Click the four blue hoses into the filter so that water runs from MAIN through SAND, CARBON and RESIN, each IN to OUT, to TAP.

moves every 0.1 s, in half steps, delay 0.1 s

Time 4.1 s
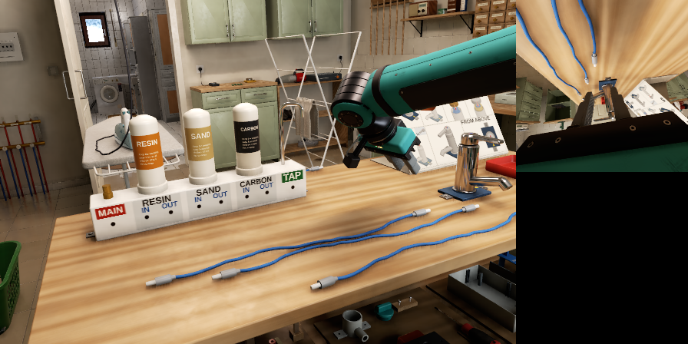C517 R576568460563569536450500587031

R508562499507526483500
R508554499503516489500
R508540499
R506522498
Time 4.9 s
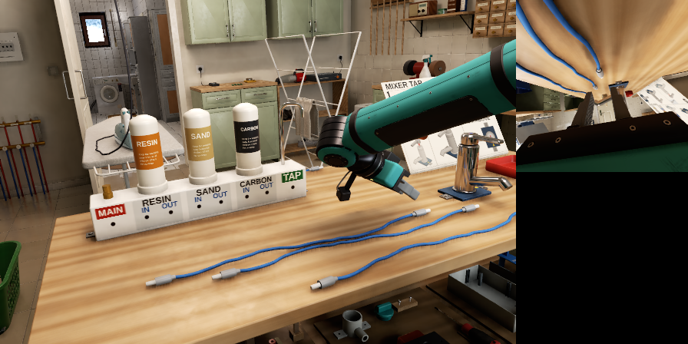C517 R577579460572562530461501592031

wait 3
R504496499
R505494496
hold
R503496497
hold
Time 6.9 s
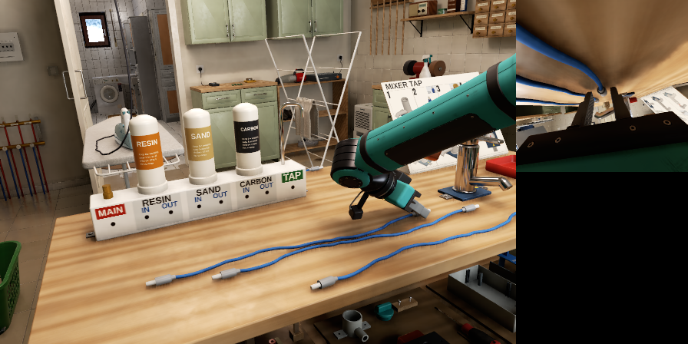C517 R585592463572562530462500593031

hold
hold
R501496497500500500469
hold
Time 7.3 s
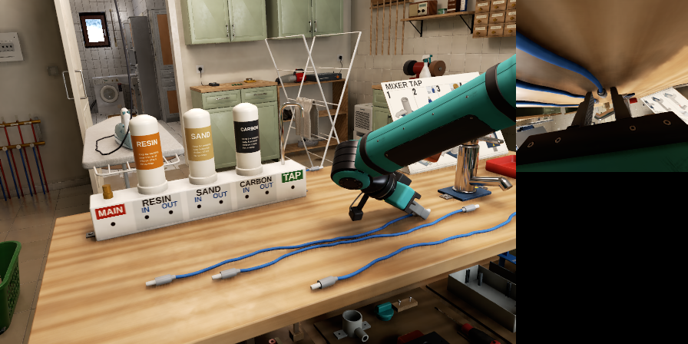C517 R585593463572562530462500593027

hold
R502498499
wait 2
R501482497
R497464499500498500500
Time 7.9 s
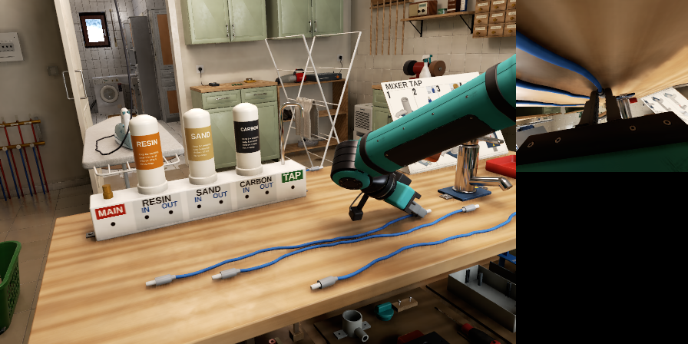C517 R585593463573562530462500593013

R482432497500492500500
R458414494498484501500
R424418493499466503500
R396436491497450505500
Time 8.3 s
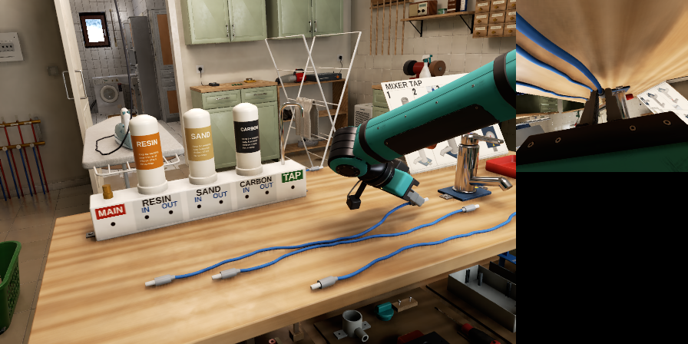C517 R581583463571562533458500591013

R379462490495438510500
R375478490491434511500
R375492492491434511500
R373498490490434509500
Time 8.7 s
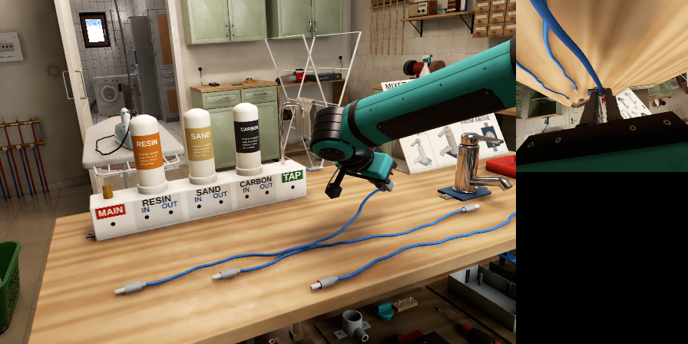C517 R559574461551567554427501568013

R371502491494434508500
R370504489497432505500
R370504489503432503500
R370504489506432500500
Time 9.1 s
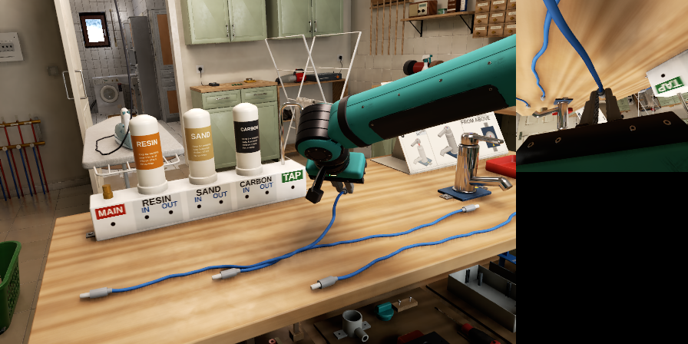C517 R535575459525570567406501534013

R371506491511434501500
R370510495513434502500
R372516499513434502500
R375522509511434503500
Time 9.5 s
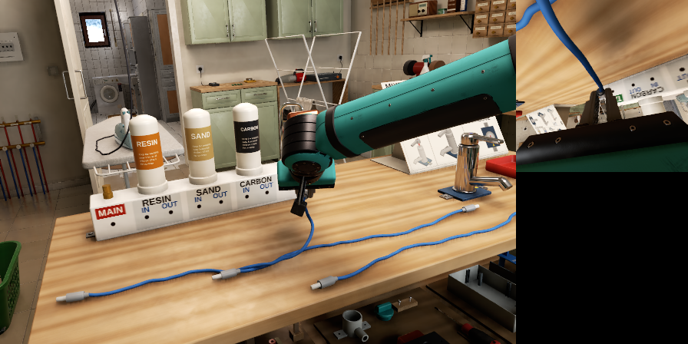C517 R512576458496566575400501494013

R395536532508446504500
R419546555504460505500
R447544571501476504500
R464530570
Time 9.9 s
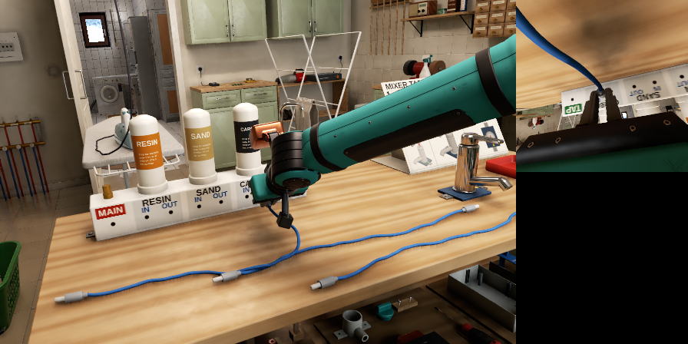C517 R494583465472562573407501464013

R477512558
R484502541
R493498523
R499496511
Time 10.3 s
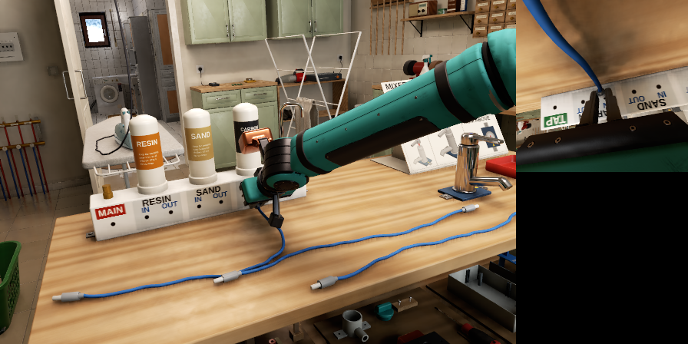C517 R489586474470562572408500461013

hold
hold
hold
R497498511
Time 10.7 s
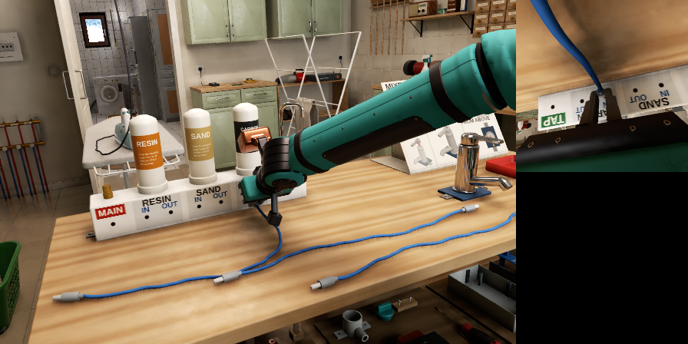C517 R489586475470562572408500461013

R493498523500498500500
R490498528
R491496524
R493494519
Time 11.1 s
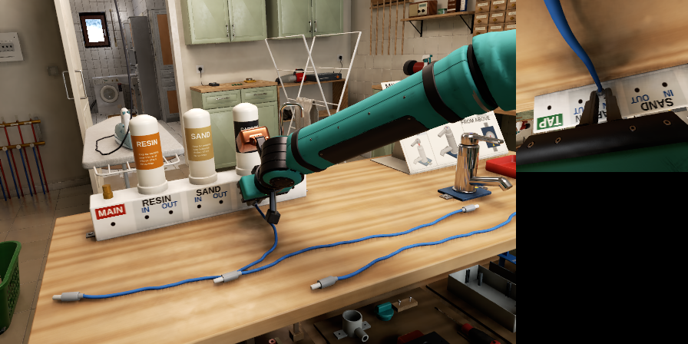C517 R487586479469562572408500461013

R492494521
R490496526
R487500531
R487502531
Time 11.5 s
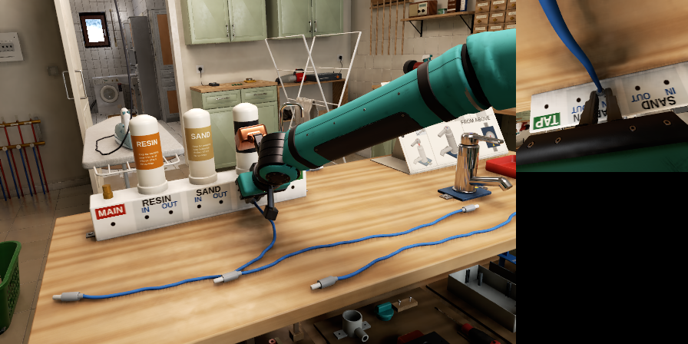C517 R486585481470563571408500461015

R488502529
R491500526
hold
R497500516
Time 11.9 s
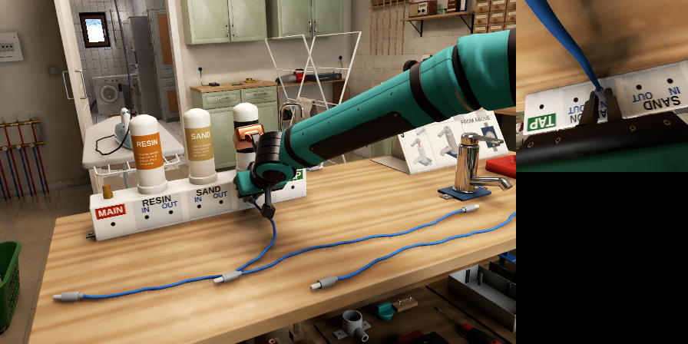C517 R485586483470564571408500461014

R499500509
R500500506
R501500504
R501500504
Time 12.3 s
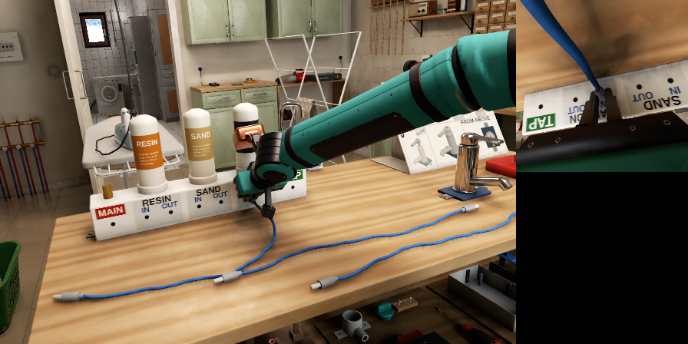C517 R485585483469563572408500461014

hold
hold
R504498494
R508498487
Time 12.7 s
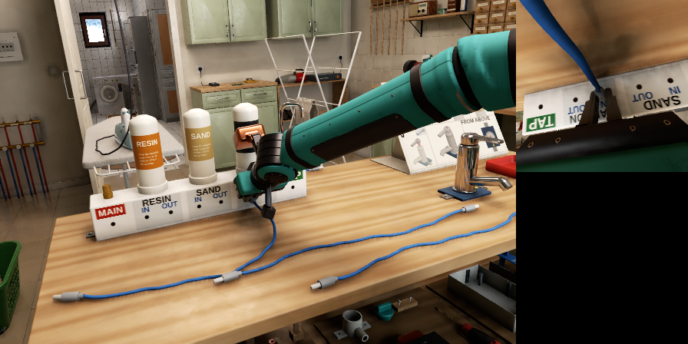C517 R485586483469562572408500460014

R510498478
R511496475
R508496480
hold
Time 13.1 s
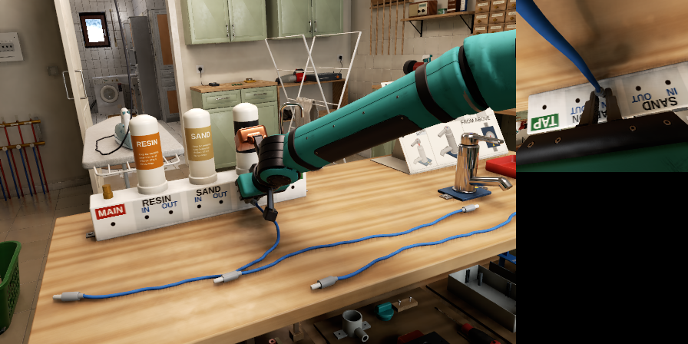C517 R487586480469562572408500461014

R503496495
hold
hold
hold
R501496502510500505500
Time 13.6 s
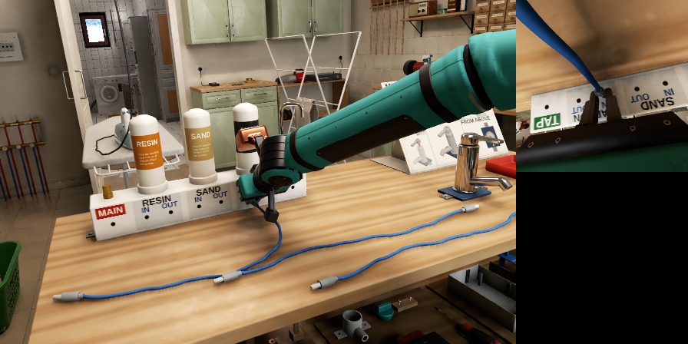C517 R487586479469562572408500461014

R498496507517502507500
R496496508517502507500
R494494508
R495496512
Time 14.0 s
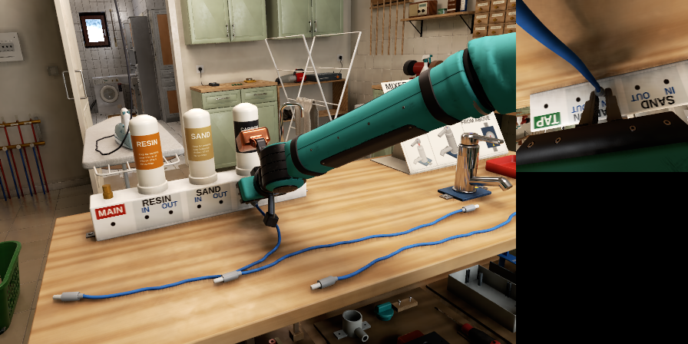C517 R486586480468556577408500461014

R496496514
R497498516
R496496514
R497496511
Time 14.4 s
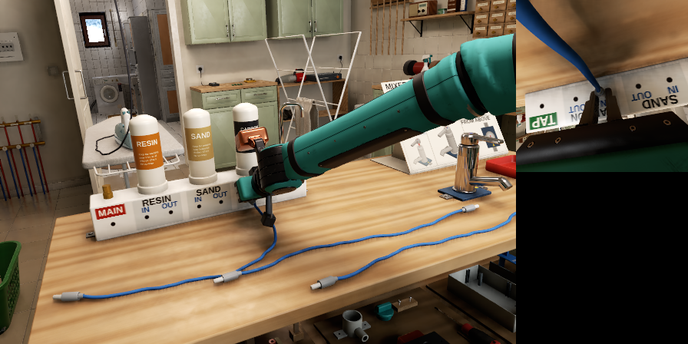C517 R485585483468555577408500462014

R499496509
R499496504
hold
hold
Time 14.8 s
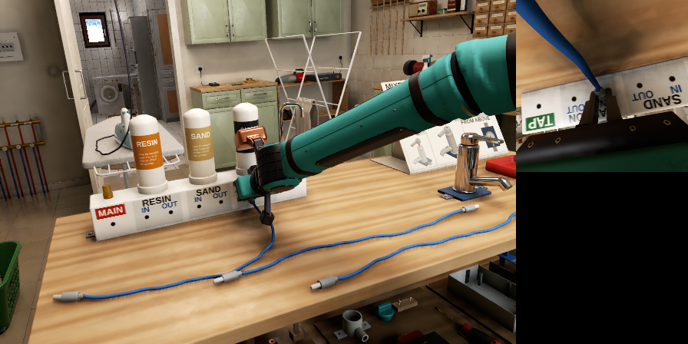C517 R485585484468555577408500462014

R504496492
R507496483
R511496475
R513496475
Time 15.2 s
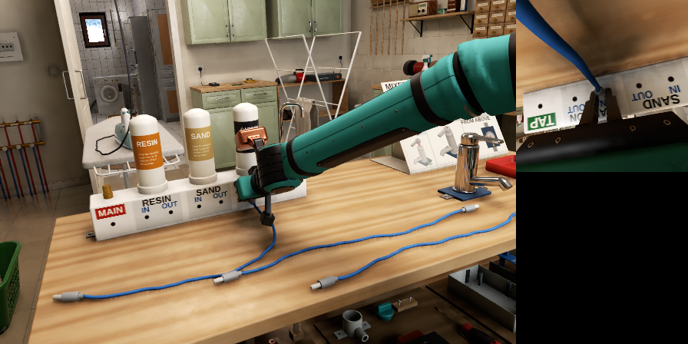C517 R485585483468554577408500462014

R510498480
hold
hold
hold
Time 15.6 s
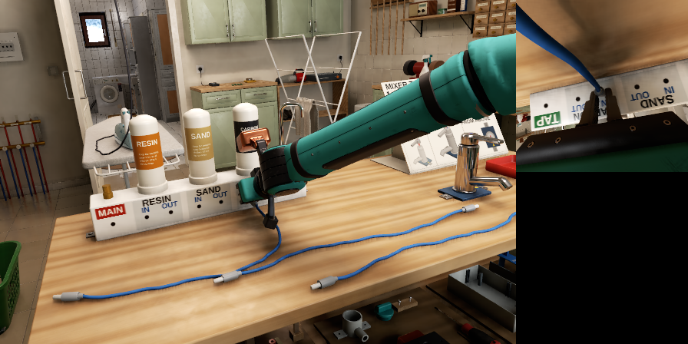C517 R486586480468555577408500462014

hold
R501496502
R499496509
R496496514
R495498516
R494496514
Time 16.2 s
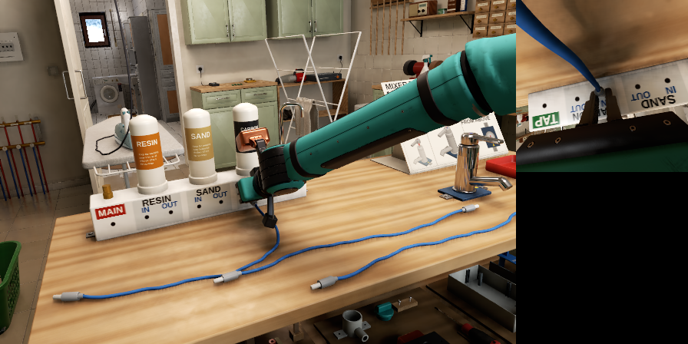C517 R486585482468555577408500461014

R494496514
R495496512
R499496509
hold
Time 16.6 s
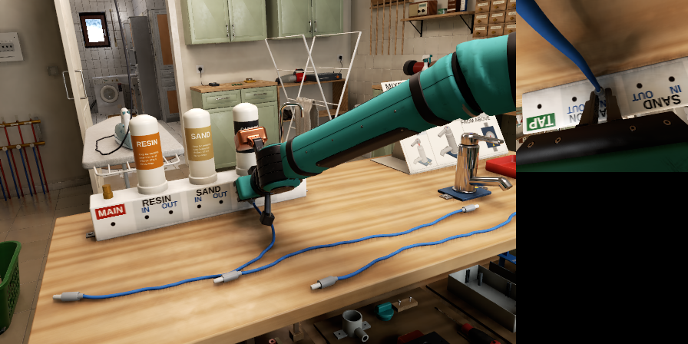C517 R485585484468555577408500462014

hold
hold
R499496504
R499498509
R497498509
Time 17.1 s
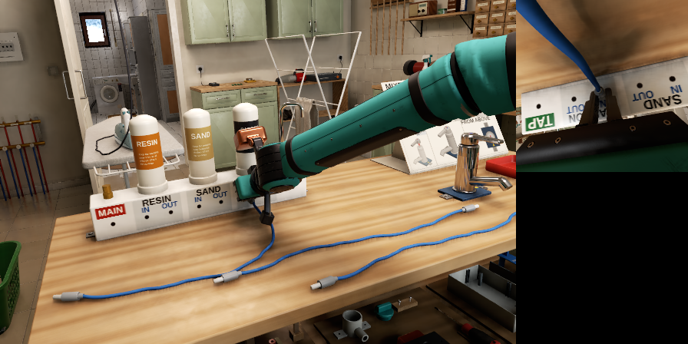C517 R484585485468555577408500461014

R498498507
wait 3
R501496502
R501496497500500500510
R501496497500500500509
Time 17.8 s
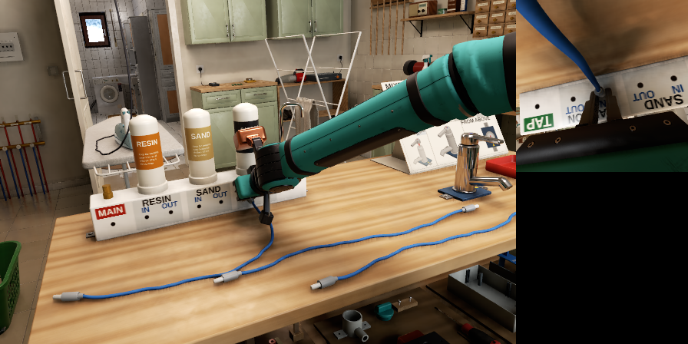C517 R484585485468555577408500462014

hold
hold
R503496497
R508498491491500497500
R511498482483500493500
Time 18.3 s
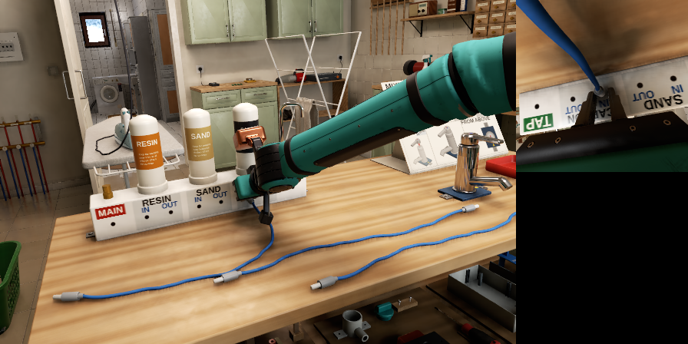C517 R484585485468555577408500462023

R512496477483500493500
R509496476
hold
R504498492
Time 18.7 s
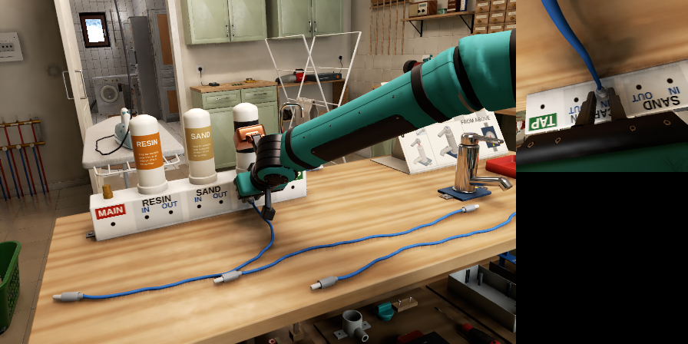C517 R486586481470562572408500462023

hold
R503496497500500500478
R503496497
hold
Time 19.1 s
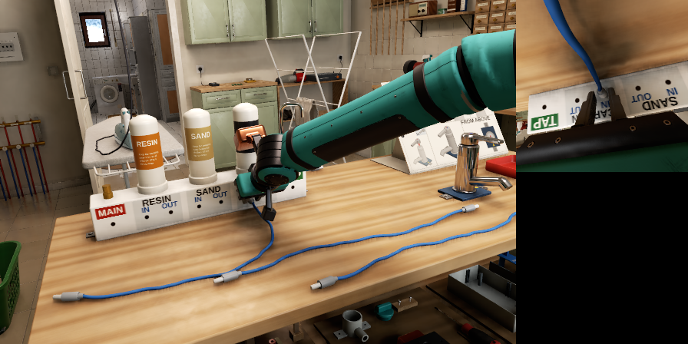C517 R486586481470563572408500462014

hold
R502496499
R498496507
R495496512
R495498516
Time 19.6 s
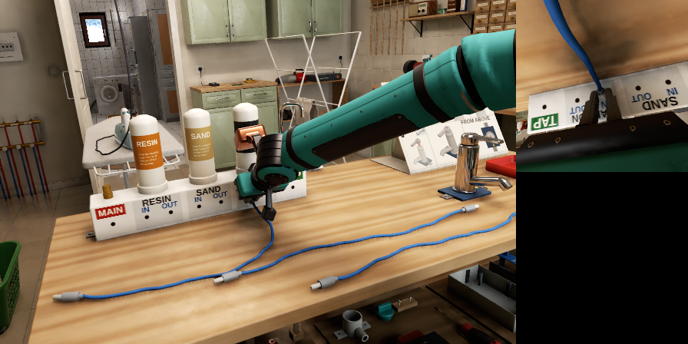C517 R486586481470563572408500462014

R495498516
R495498516
R495498518
R495498518
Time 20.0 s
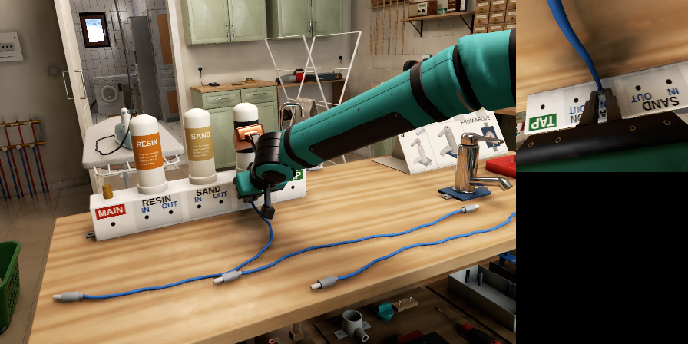C517 R485586482471564571408500462014

R495498518
R499498509
R502498499
R503498497
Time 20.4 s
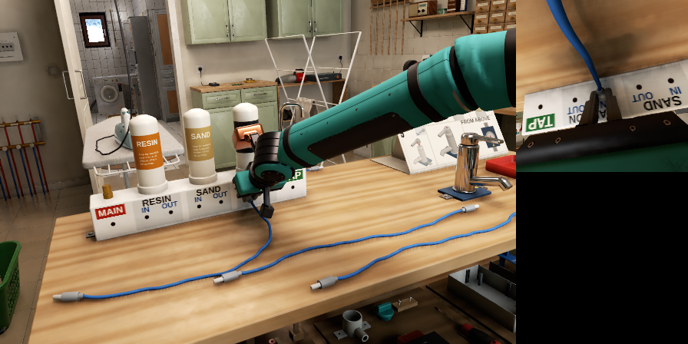C517 R485586483470563571408500461014

R504498494
hold
hold
R505496496500500500517
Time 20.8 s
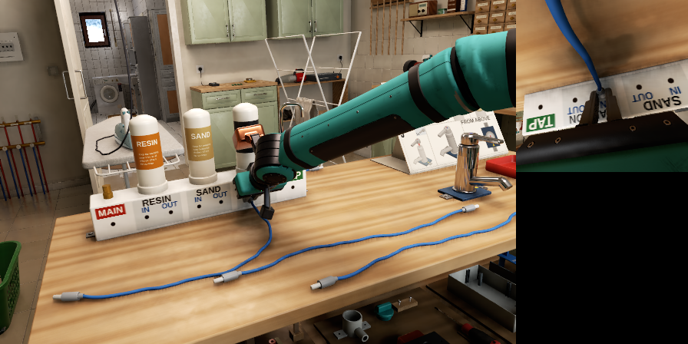C517 R485586483470562572408500461013

hold
hold
hold
R501496497
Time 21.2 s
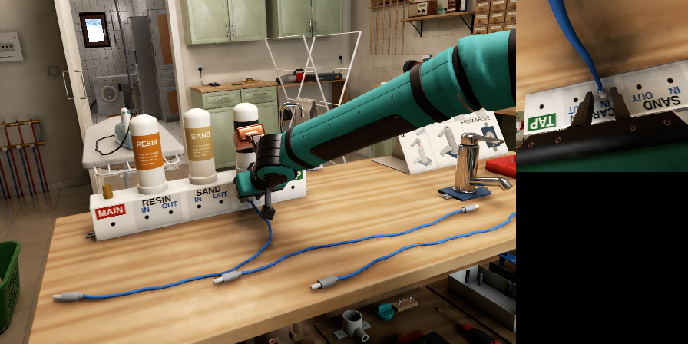C517 R485586483470562572408500461030

R504486492
R505472482
R497452457500498500500
R482442430500492500500
R456446401497476499500
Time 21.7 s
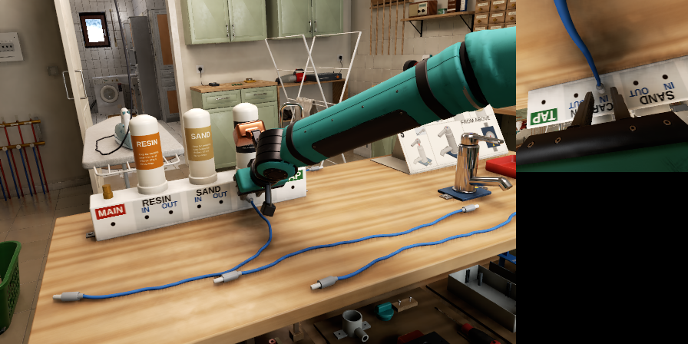C517 R485582480470562572408500461030

R434456385495462497500
R415474378490452495500
R406484377487446494500
R402492378487444492500
